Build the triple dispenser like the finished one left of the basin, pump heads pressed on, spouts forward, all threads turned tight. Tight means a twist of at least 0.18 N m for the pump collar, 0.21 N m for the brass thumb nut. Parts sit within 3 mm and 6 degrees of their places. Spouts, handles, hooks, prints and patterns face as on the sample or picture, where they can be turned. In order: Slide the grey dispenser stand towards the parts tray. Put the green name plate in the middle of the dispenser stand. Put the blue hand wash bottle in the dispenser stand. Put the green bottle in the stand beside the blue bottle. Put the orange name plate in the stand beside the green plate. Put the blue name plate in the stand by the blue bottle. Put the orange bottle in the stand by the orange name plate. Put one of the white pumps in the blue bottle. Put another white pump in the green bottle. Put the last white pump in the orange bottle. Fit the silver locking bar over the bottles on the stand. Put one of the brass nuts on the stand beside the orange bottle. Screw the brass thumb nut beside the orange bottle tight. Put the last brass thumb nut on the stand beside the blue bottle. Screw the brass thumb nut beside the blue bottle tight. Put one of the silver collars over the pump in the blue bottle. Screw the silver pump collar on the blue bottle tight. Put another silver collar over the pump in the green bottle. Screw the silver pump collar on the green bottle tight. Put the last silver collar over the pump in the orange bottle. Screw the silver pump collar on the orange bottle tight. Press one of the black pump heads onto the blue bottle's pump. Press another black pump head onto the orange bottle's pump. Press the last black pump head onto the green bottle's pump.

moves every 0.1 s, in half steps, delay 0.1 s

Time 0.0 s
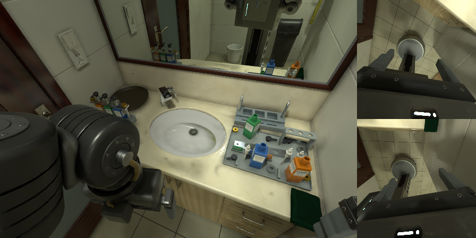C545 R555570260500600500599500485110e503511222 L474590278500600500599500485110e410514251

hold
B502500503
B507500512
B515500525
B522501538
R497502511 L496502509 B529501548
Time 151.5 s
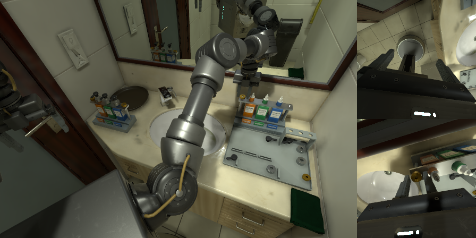C545 R569636417500600500592500462034e524558371 L394590328500600500584500554110e365515265

hold
hold
R498500501500504500484
R498500501500516500500
R500500500500558500500
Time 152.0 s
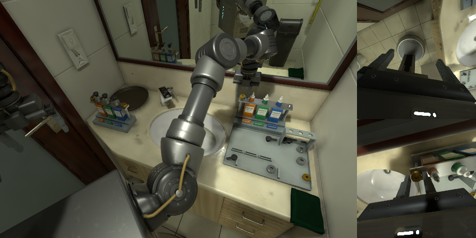C545 R569636417501600500592500462028e524559371 L394590328500600500584500554110e365514265

R500500500500600500500
R500500500500622500500
R499498498500618500500
R499498498500578500500
hold
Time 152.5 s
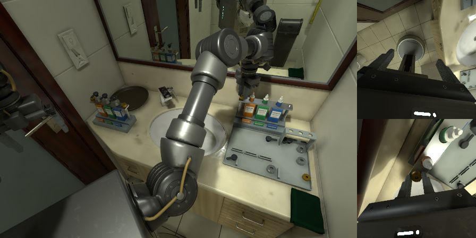C545 R569636417500600500532500405027e524554368 L394590328500600500584500554110e365514265

R499498498500506500500
hold
hold
hold
R500498500500524500500
R500498500500546500500
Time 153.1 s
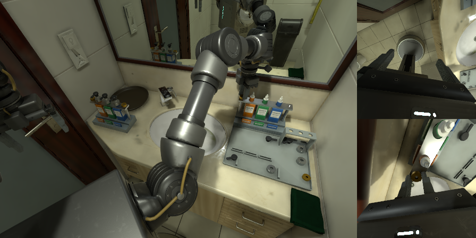C545 R569636417500600500524500403027e524553368 L394590328500600500584500554110e365514265

R498498501500538500500
hold
hold
hold
R499498498500520500500
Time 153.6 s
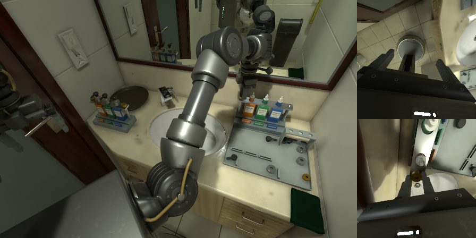C545 R569636417500600500504499400027e524552367 L394590328500600500584500554110e365514265

R499498498500536500500
R499498498500532500500
hold
hold
hold
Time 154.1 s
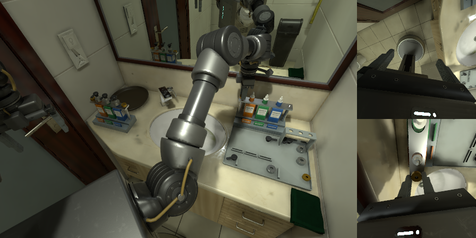C545 R569636417500600499486499401027e524551366 L394590328500600500584500554110e365514265

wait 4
R499498498500516500500
R499498498500530500500
R499498498500524500500
hold
R501498497500502500500
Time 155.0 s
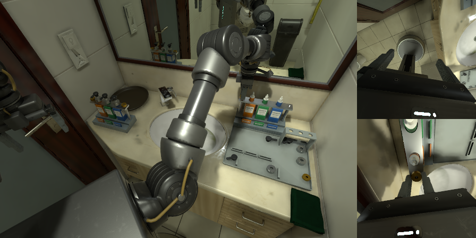C545 R569636417500600500473500404027e525551366 L394590328500600500584500554110e365514265

hold
hold
R499498498500524500500e502490492
R499498498500544500500
R499498498500534500500
hold
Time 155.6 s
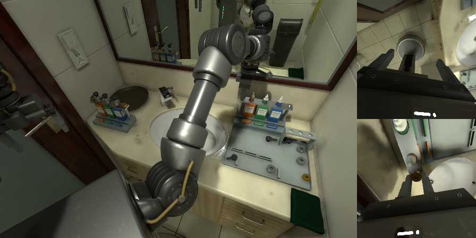C545 R569636417500600500455500411025e526549364 L394590328500600500584500554110e365514265

hold
R499498498500522500500
R499498498500540500500
R499498498500534500500
hold
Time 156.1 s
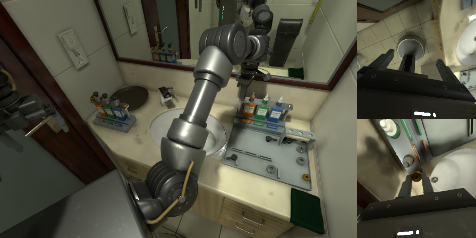C545 R569636417500600500440500420025e526549364 L394590328500600500584500554110e365514265

R499498498500506500500
hold
hold
R499498498500504500514
hold
hold
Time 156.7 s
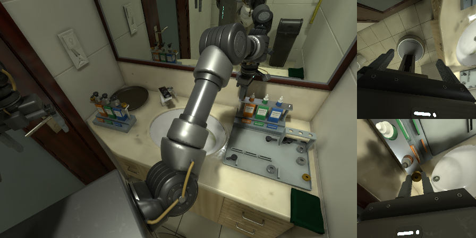C545 R569636417500600500438500421025e526548364 L394590328500600500584500554110e365514265

hold
R499490498
R499474494
R496470468499498498500
R493488426498494497500
